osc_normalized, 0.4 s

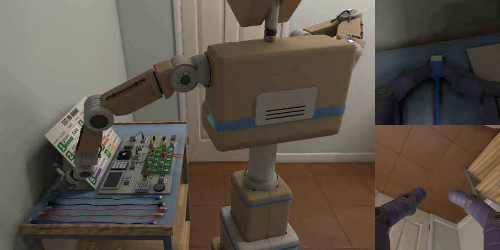R 322 -253 231, 17 4 -98, -26 97 0, 26, tips 0 -21 146, 0 21 147. L 188 817 17, 30 70 -65, 92 -39 0, 9, tips 0 12 145, 0 -13 146. Base. Camera -842 430 772, 88 -16 -45, -20 -98 -5

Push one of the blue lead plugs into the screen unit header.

[0.000, 0.000, 0.000, 0.000, 0.000, 0.000, 0.59, 0.000, 0.000, 0.000, 0.000, 0.000, 0.000, -0.246, -0.090, 0.232, -0.175, 0.060, 0.217, 1.00, 0.000, 0.000, 0.000, 0.000, 0.000, 0.000, 0.000, 0.000, 0.000]
